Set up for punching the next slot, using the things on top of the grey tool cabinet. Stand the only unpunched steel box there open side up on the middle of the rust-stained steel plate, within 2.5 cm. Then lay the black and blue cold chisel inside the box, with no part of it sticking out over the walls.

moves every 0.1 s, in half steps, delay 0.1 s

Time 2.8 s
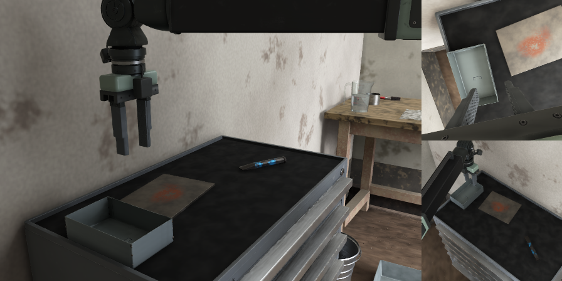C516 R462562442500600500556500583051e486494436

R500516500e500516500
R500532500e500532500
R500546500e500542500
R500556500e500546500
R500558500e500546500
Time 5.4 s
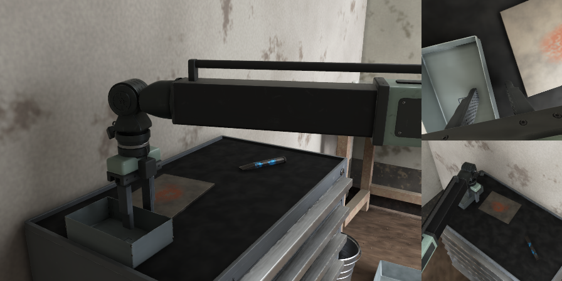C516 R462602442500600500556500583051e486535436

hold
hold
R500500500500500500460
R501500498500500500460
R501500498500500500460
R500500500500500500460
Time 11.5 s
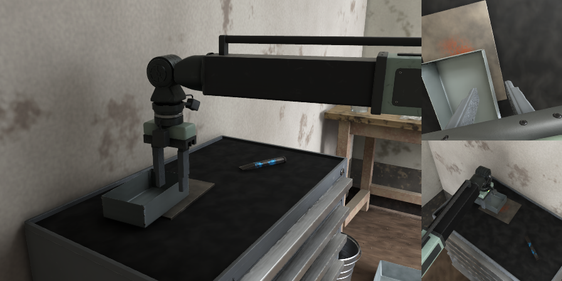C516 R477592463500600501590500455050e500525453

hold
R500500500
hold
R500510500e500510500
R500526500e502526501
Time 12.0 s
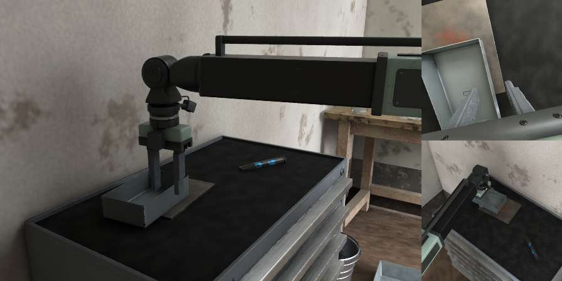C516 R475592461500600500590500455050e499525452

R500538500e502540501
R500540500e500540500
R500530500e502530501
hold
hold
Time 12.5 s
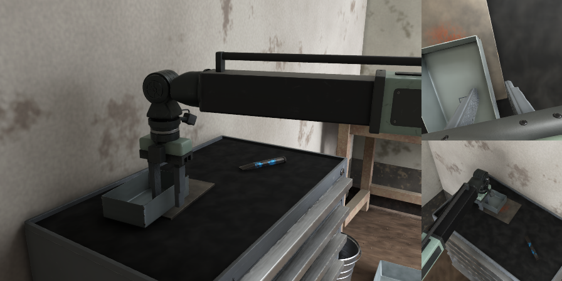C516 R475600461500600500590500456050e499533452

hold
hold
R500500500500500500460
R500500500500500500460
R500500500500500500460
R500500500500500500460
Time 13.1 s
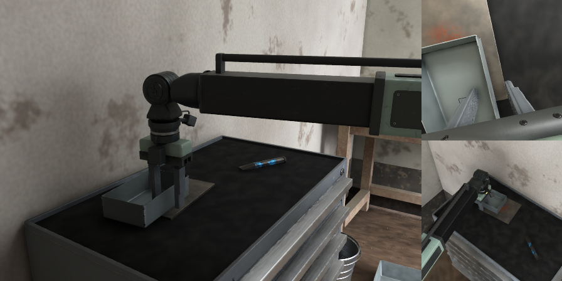C516 R475600461500600500590500456043e499533452

R500500500500500500488
hold
hold
hold
R500498500
R500488500e502488501
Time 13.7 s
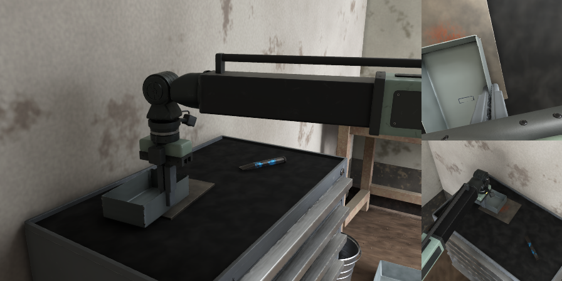C516 R475601461500600500590500456003e499533452

R502476501e503476499
R502470501e503472499
R500478500e504480498
Re503494499
hold
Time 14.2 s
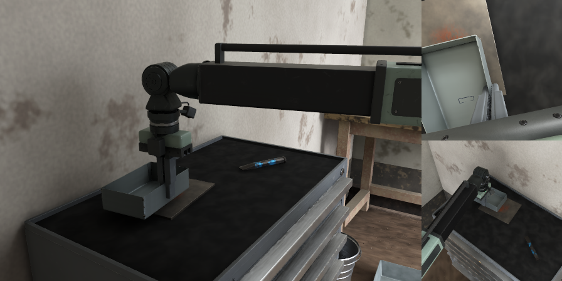C516 R475596461500600500590500455003e499529452

R500500500501500503500
hold
R502498501
R513498524
R529498557
R542500578
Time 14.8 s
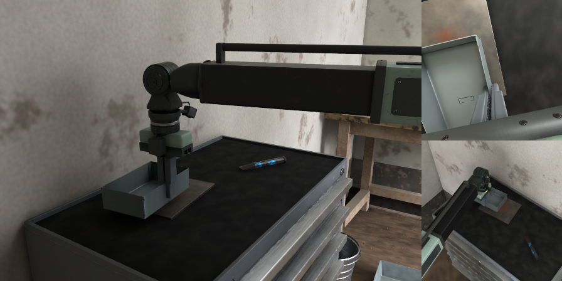C516 R476596462500600500590500456003e500528453

R542500581
R529498557
R512498526
hold
hold
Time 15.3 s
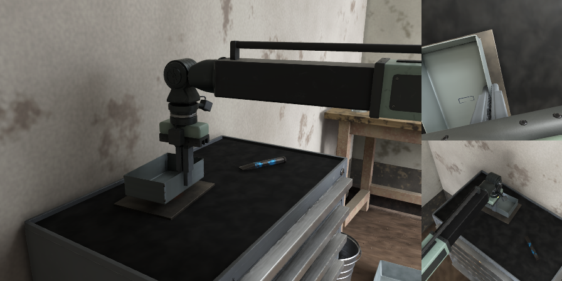C516 R484595478500600500590500455003e507528467

hold
hold
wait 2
R501502498
R501512498e501514498
R500522500e500526500
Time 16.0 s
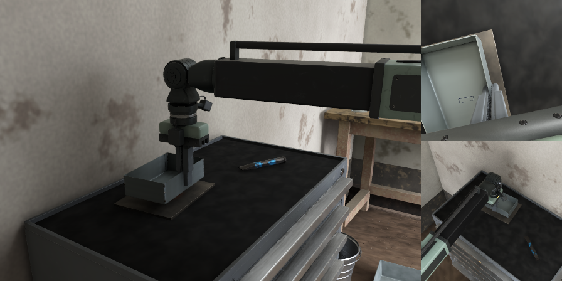C516 R484596478500600500590500455003e507529467

R500526500e500528500
R500518500e500520500
Re500510500
hold
hold
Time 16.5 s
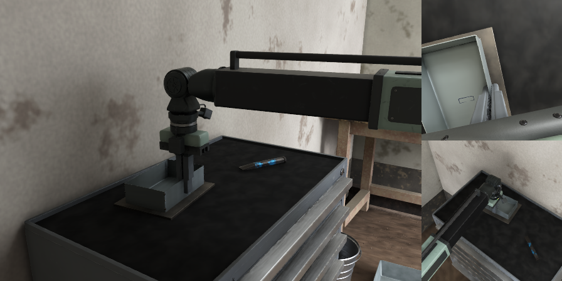C516 R484600478500600500590500455003e507533467

hold
R500500500500500500540
R500500500500500500540
R500500500500500500540
R500500500500500500537
hold
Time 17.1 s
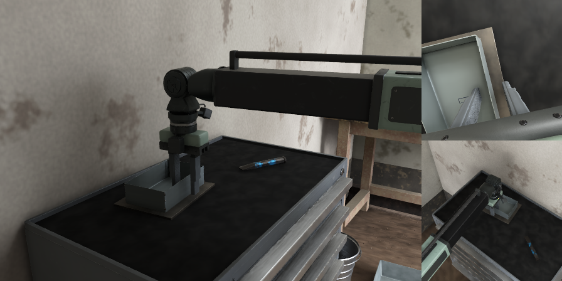C516 R484600478500600500590500455043e507533467

hold
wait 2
R500498500
R500488500e503490499
R500472500e503472499
R500456500e503460499
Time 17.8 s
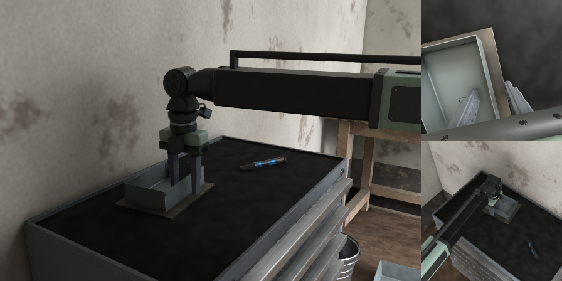C516 R484600478500600500590500455048e507533467

R500448500e503454499
R500450500e503454499
R500460500e503460499
R500478500e503478499
R500494500
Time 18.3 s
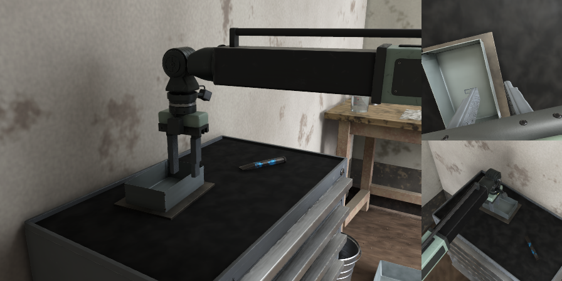C516 R484588478500600500590500455048e507521467

hold
hold
hold
R521498519500508500500
R542498543500514500500
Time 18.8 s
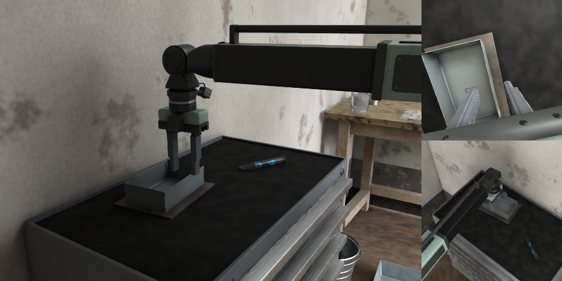C516 R484588478500600500589500455048e507521467

R561500562500520500500
R569500571500522500500
R573500576500524500500
R575498577500524500500
R573500576500526500500
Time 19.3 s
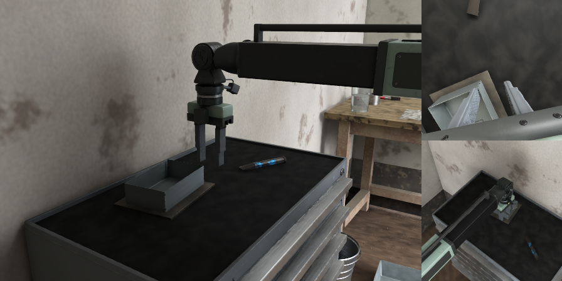C516 R501587496500600500579500439048e521520480

R573500576500526500500
R573500576501524498500
R574500575501524498500
R574500575500524500500
R573500576502524501500
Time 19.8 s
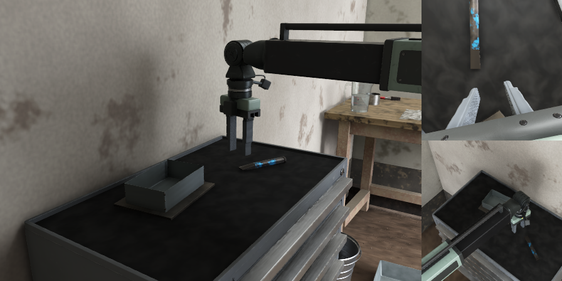C516 R521587516500600499563500422048e538520498

R573500576503524499500
R571500572501524498500
R556500559500520500500
R538500541500514500500
R520500521
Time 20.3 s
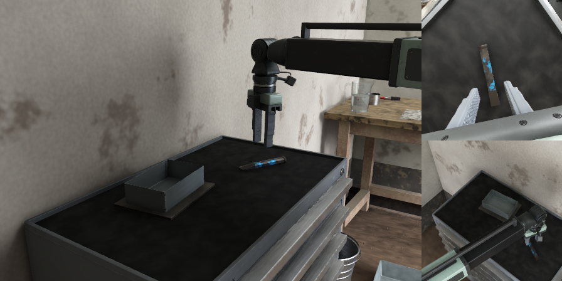C516 R538587534499600500546500411048e555520514

hold
hold
hold
hold
hold
R500510500e498510499
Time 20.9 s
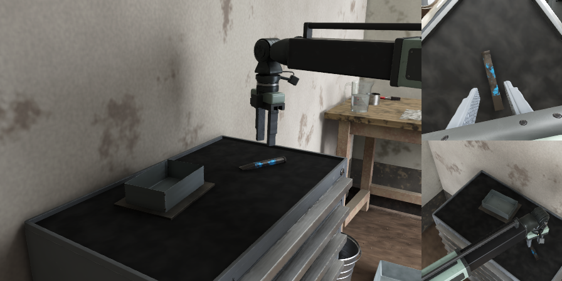C516 R540587536499600500544500410048e557520517

R500526500e498526499
R500544500e498540499
R500554500e498546499
R500558500e498546499
R500558500e498546499
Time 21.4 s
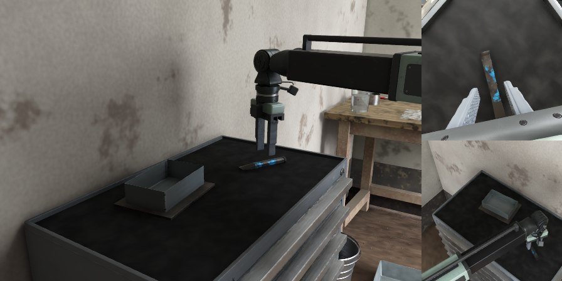C516 R540596536499600500545500410048e557528516

R500554500e498544499
R500542500e498542499
hold
hold
hold
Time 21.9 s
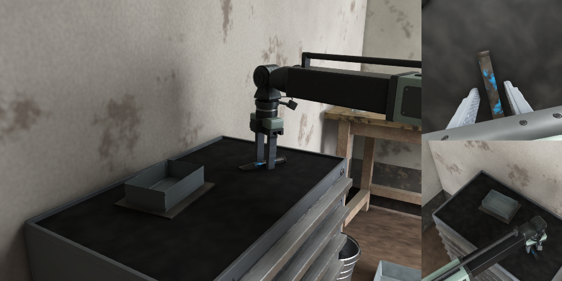C516 R540605536499600500545500410048e557538516

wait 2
R500500500500500500460
R500500500500500500460
R500500500500500500460
hold
R500500500500500500463
hold
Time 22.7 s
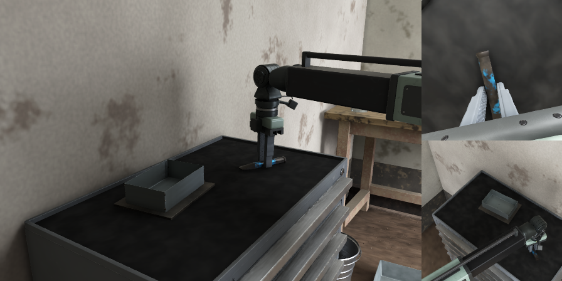C516 R540605536499600500545500410019e557538516

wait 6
R500496500
R500484500e498484499
R500466500e498468499
R501450498e498456499
R501440498e500454500
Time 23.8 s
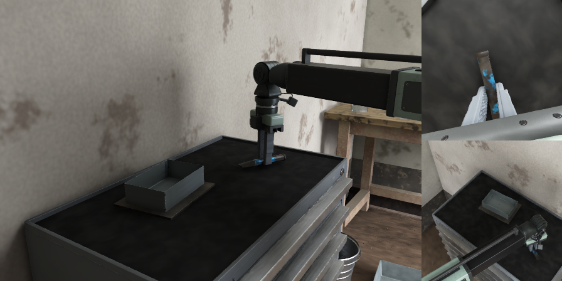C516 R540602536499600500545500410019e556535517

R500438500e500454500
R500440500e497454501
R500446500e498456499
R500458500e498460499
hold
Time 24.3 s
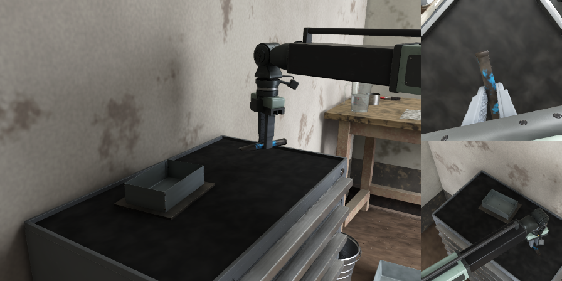C516 R540589536499600500545500410019e557522516

hold
hold
hold
hold
R476498481500494500500
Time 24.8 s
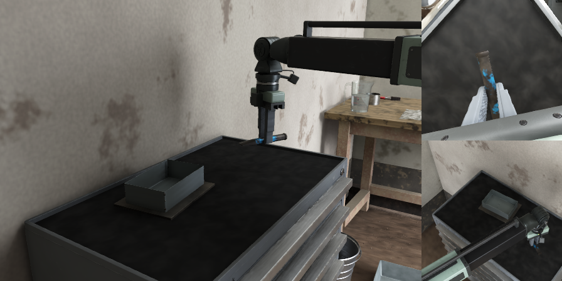C516 R540587536499600500545500410019e556519516

R450498463500486500500
R428498445501480498500
R417500439500478500500
R413500434499476502500
R412500433499476502500
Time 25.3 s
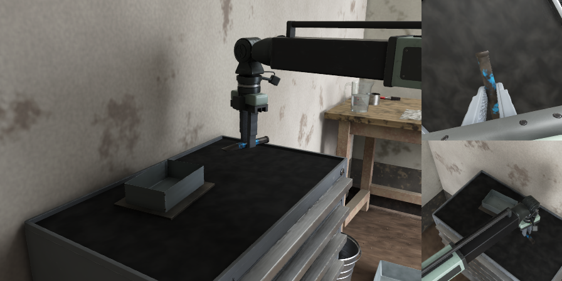C516 R524586524500600500558500418019e544519508

R410500432500476500500
R409500434500476500500
R411500435500476500500
R412500433499474502500
R412500433499474502500
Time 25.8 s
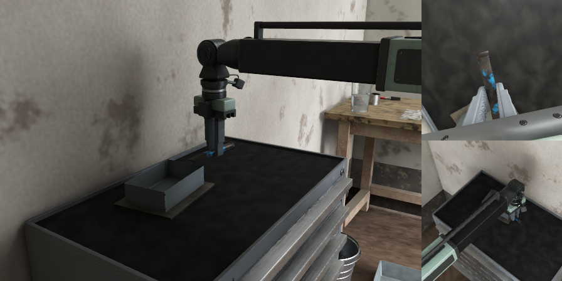C516 R500586506500600500574500433019e522519493

R412500433499476502500
R411500435500476500500
R414500437500476500500
R430500449500482500500
R453500465499488502500
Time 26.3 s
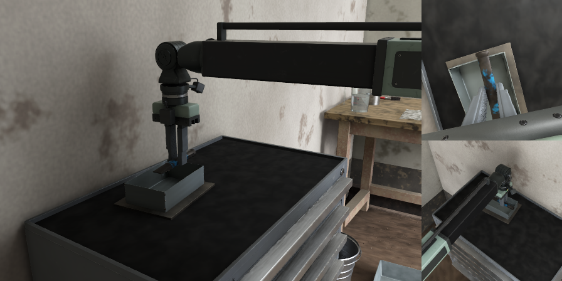C516 R477586489501600500587500452019e501519478

R478500482499494502500
hold
hold
hold
R500498500
